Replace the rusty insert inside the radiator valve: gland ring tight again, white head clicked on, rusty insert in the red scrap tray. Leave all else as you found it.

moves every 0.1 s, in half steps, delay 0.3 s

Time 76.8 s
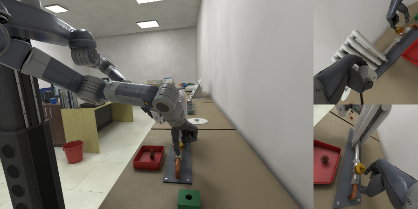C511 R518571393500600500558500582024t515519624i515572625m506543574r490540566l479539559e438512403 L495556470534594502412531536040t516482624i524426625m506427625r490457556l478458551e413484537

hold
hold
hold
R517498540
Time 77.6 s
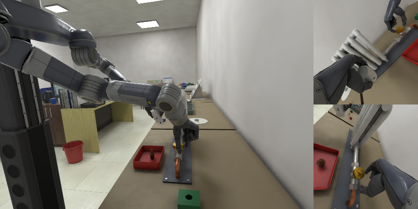C511 R521571399500600500558500582025t515519624i515575625m506543574r490540566l479539559e438512403 L495556470534594502412531536040t514481624i524426625m506427625r490457556l478458551e413484537

R460498528t508507500
R458498533t513510501
R458498531t515516501
R458498486t512520500
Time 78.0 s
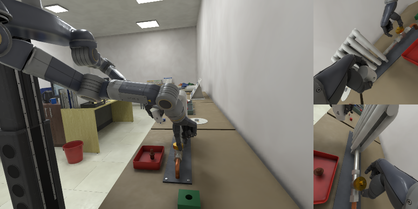C511 R519571405501600499558501581035t504510623i515575625m506543574r490540566l479539559e435511407 L496556470533594503412530536040t514481624i524426625m506427625r490457556l478458551e413484537

R463500435t503510499e491514495 Lt503473493
R487500433t497499500
R512500457t495495500
R527500467t496495500i499497500
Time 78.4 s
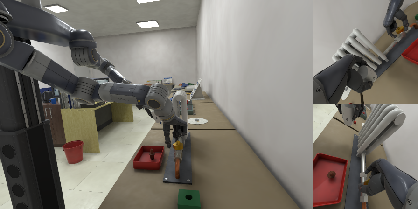C511 R511571406501600499558500582021t520523624i515575625m506543574r490540566l479539559e428514411 L495556471534594502412531536040t514481624i524426625m506427625r490457556l478458551e413484537

R535500464i498493500
R536502460i498487500
R531500469i499483499
R532500516i501485499
